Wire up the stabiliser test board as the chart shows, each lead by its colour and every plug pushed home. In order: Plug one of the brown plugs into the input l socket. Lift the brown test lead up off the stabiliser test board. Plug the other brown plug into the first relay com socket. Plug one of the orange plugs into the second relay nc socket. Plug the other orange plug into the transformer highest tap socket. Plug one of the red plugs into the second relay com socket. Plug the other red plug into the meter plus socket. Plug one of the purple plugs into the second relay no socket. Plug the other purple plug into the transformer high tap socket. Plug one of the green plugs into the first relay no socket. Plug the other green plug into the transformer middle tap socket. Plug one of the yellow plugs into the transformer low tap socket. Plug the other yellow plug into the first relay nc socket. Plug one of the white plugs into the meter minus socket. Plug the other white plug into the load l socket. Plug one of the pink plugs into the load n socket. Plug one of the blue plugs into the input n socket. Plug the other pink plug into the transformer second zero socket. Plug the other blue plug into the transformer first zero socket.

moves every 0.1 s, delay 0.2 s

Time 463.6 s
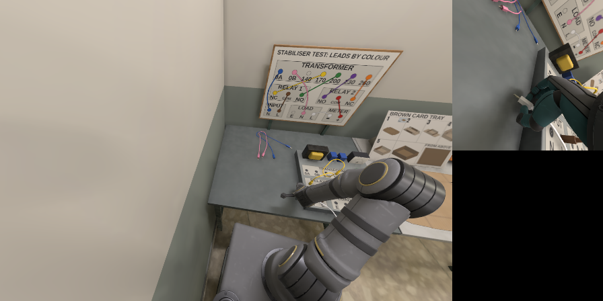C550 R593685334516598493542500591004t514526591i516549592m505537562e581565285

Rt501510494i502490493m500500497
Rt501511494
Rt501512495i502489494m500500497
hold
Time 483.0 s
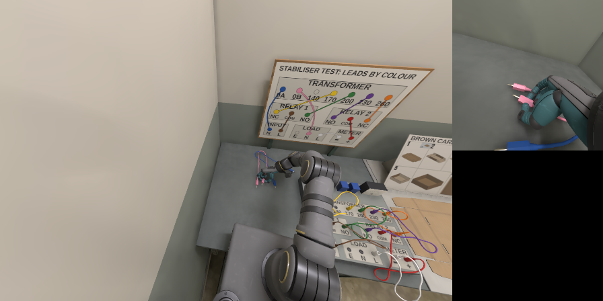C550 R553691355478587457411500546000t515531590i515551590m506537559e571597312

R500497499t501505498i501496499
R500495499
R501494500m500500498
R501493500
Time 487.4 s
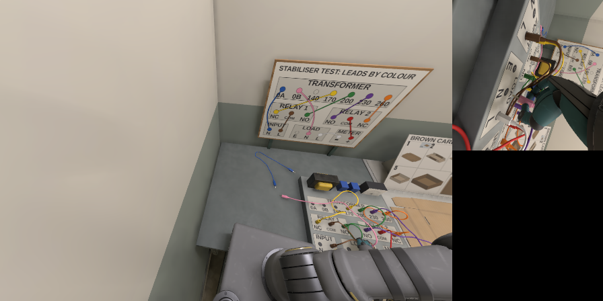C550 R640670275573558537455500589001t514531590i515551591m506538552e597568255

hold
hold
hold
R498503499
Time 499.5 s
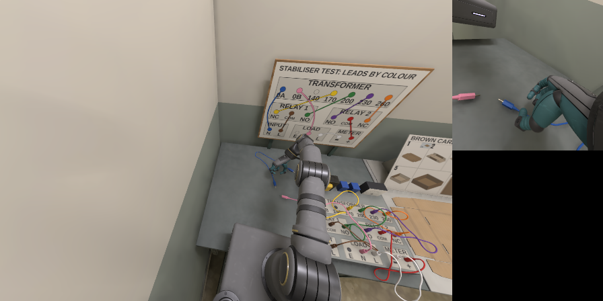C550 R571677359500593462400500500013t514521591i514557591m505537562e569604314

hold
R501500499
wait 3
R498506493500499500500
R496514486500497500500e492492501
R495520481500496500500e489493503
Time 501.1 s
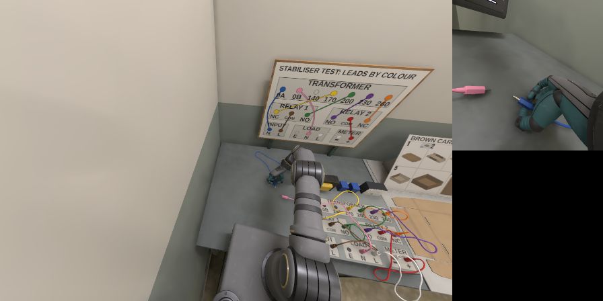C550 R569691351502593462400500495013t514521591i514557591m505537562e566604315

hold
Rt500505500i500495500
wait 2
Ri501495500
Ri501495500
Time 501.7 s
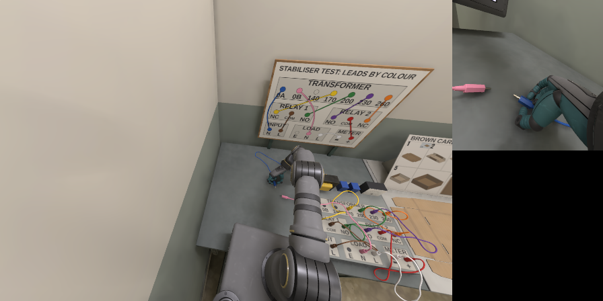C550 R569691351502593462400500495008t515524591i515554592m505537562e566605315

Rt500502500i501495500
Rt500498500i500499500
Rt500503498i500496498m500500499
Rt501508496i501492495m500500497
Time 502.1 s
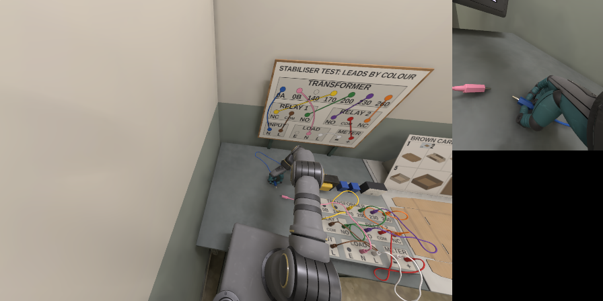C550 R569691351502593462400500495004t515526591i515550592m505537562e566605315

Rt501512494i502489493
Rt500507497i501494497m500500497
Rt501505498i501496499m500500497
hold
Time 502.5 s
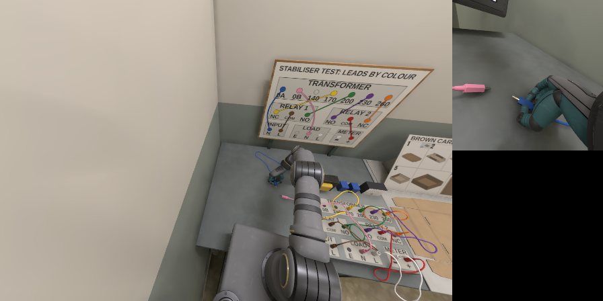C550 R569691351502593462400500495002t515527590i516547590m505537560e566605315

Rm500500497
hold
hold
R499486500m500500498
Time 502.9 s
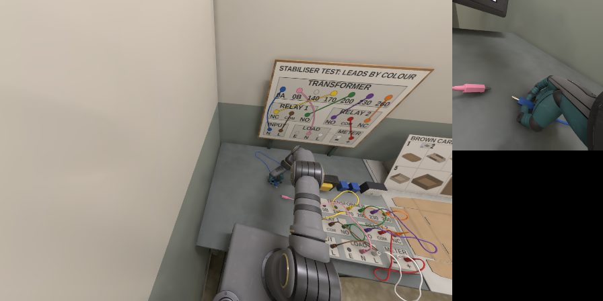C550 R569691351502593462400500495002t515527590i516548591m505537556e566605315

R498470500500501500500
R493453501499504500500
R488443501497508500500m500501499
R484435502494513501500t501506497i501495497m500501499
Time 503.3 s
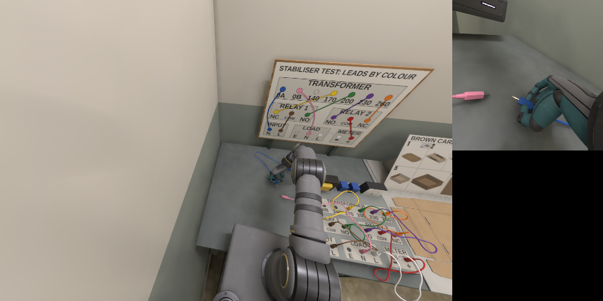C550 R568685351502593462400500496002t515527590i516548591m505537554e565601315

R482430503492518501500t501508497i501493497
R480429503490522502500t501509496i501492496
R478428503489525503500t501510495e495460479
R477429503489526504500t502511495i501491495
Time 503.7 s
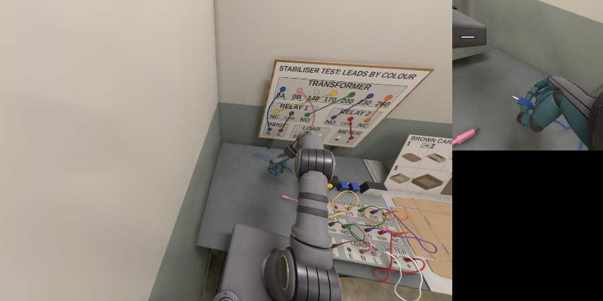C550 R562661352494590456401500514002t515527590i516547591m505538553e561585311

R477429504489527505500t502512494
R476429503489528506500t502513494i501489494
R476428503489529507500
R476428503490529508500
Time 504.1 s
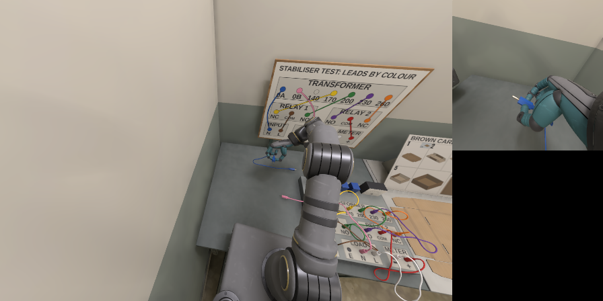C550 R553635353474583450411500546002t515528590i516547591m505538553e558571303

R475429502491528509500
R474431502492526509500
R475434502493524508500
R476439502495521508500
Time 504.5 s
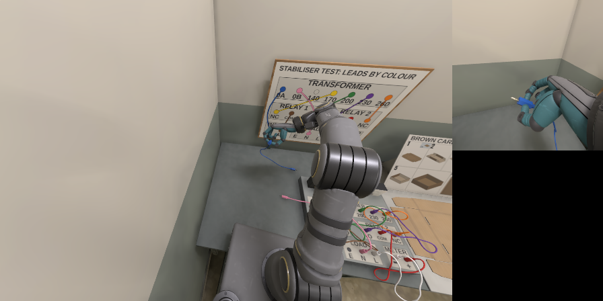C550 R542608354449573454433500574001t514529590i519547591m505538553e555558291

R478445502496517507500
R482454501497513505500
R486463501498509504500
R492477501
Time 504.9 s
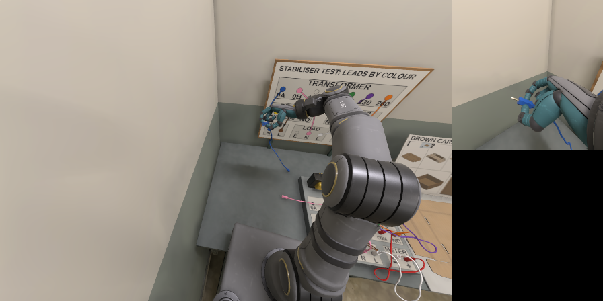C550 R533586356433565465454500589001t514529590i519547591m505538553e552551278

R496490501500502502500t504512494i499489494
Rt504508496i498492496
Rt503505498i498495498
Ri500495498
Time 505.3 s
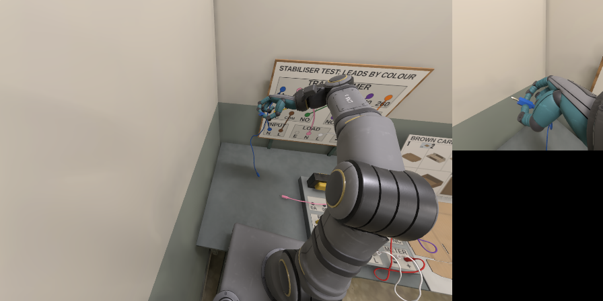C550 R530578356429563468459500591001t514528590i517547591m505538553e551549274

Ri501496498
hold
hold
hold
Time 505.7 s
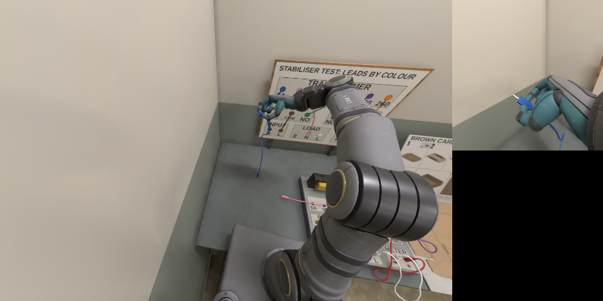C550 R530579356429563468459500591002t516527591i515547592m505538553e551549273

R501500500
hold
hold
B499500500
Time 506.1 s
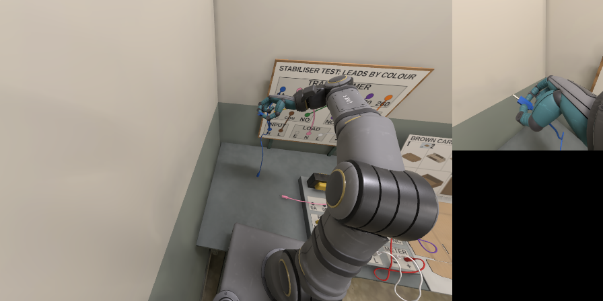C550 R530579356429563468459500591002t516527591i516547592m505538553e551549273

R501500500 B492499500
B480498500
B467497500
B455495500
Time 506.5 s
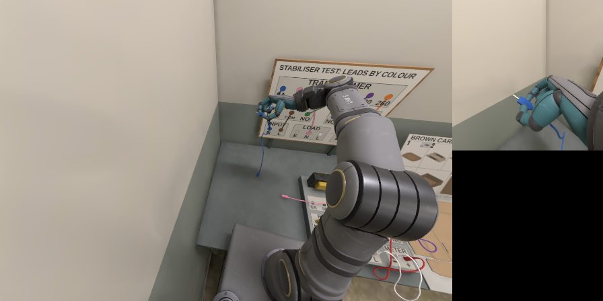C550 R530579356429563468459500591002t516527591i516547592m505538553e551549273

B447494499
B441494499
B438494500
B439494500
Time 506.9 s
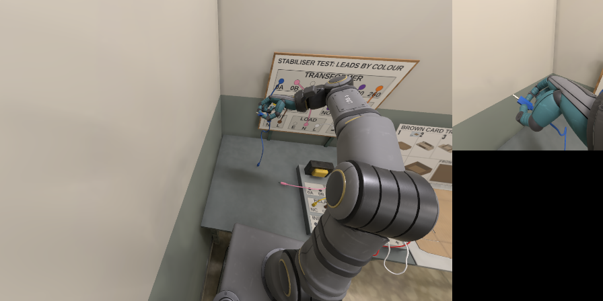C550 R530579356429563468459500591002t516527591i516547592m505538553e551549276

B443494499
B449495499
B459496500
B471497500
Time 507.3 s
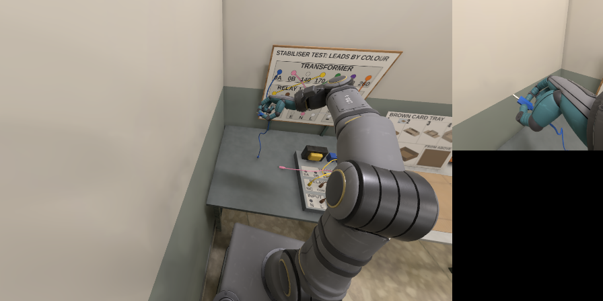C550 R530579356429563468459500591002t516527591i516547592m505538553e551549277

B484498500
hold
hold
hold
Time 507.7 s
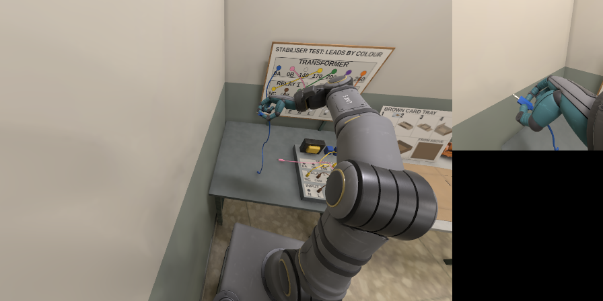C550 R530579356429563469459500591002t516527591i516547592m505538553e551549275

hold
hold
hold
hold
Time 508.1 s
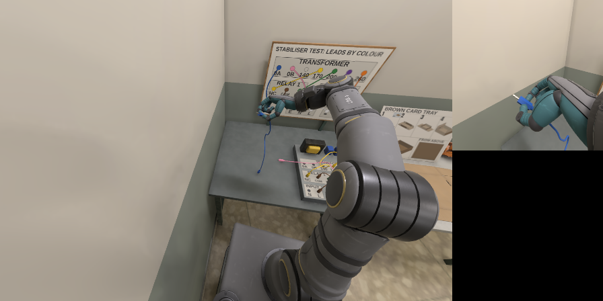C550 R530579356429563468459500591002t516527591i516547592m505538553e551549274

hold
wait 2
R512504495501500497500
R524509489503499494500
R537514483505499489500
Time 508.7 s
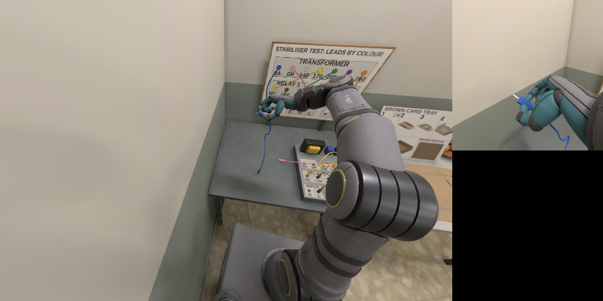C550 R530579356429563468459500591002t516527591i516547592m505538553e551549273

R545518478507499485500
R552522475509498481500t500507497i501494498
R556525473510497477500t500508496i501493497
R557529474511497475500t500509495i501492496
